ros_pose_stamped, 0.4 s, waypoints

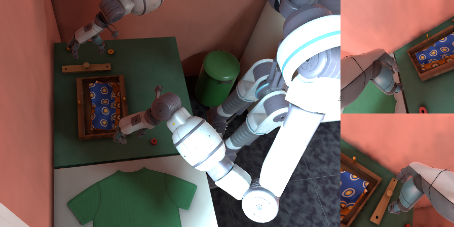R 694 -303 123, 0 0 -100, 100 5 0, 91, tips 21 4 153, 34 116 155, 9 116 154. L 548 139 135, 0 0 -100, -100 -9 0, 44, tips 21 -26 153, 30 -90 155, 5 -90 155. Base. Camera 619 727 1349, -17 -48 -86, -98 16 11
right_pose: {position: {x: 0.6944, y: -0.3034, z: 0.1235}, orientation: {x: -0.690, y: -0.724, z: -0.001, w: 0.000}}
right_gripper: {position: 0.0911}
right_thumb: {thumb_x: 0.0214, thumb_y: 0.0043, thumb_z: 0.1531}
right_index: {index_x: 0.0339, index_y: 0.1156, index_z: 0.1548}
right_middle: {middle_x: 0.0086, middle_y: 0.1161, middle_z: 0.1542}
left_pose: {position: {x: 0.5483, y: 0.1391, z: 0.1349}, orientation: {x: 0.739, y: -0.674, z: -0.001, w: 0.000}}
left_gripper: {position: 0.0439}
left_thumb: {thumb_x: 0.0212, thumb_y: -0.0260, thumb_z: 0.1533}
left_index: {index_x: 0.0300, index_y: -0.0902, index_z: 0.1546}
left_middle: {middle_x: 0.0055, middle_y: -0.0904, middle_z: 0.1546}
base: {forward: 0.0000, left: 0.0000, turn_left: 0.000}

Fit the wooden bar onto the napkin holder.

right_pose: {position: {x: 0.7052, y: -0.3029, z: 0.0927}, orientation: {x: -0.590, y: -0.807, z: -0.002, w: 0.001}}
right_gripper: {position: 0.0591}
right_thumb: {thumb_x: 0.0214, thumb_y: 0.0218, thumb_z: 0.1532}
right_index: {index_x: 0.0337, index_y: 0.1002, index_z: 0.1544}
right_middle: {middle_x: 0.0086, middle_y: 0.0981, middle_z: 0.1542}
left_gripper: {position: 0.0441}
left_thumb: {thumb_x: 0.0214, thumb_y: -0.0252, thumb_z: 0.1533}
left_index: {index_x: 0.0295, index_y: -0.0897, index_z: 0.1546}
base: {forward: -0.0001, left: 0.0001, turn_left: 0.000}
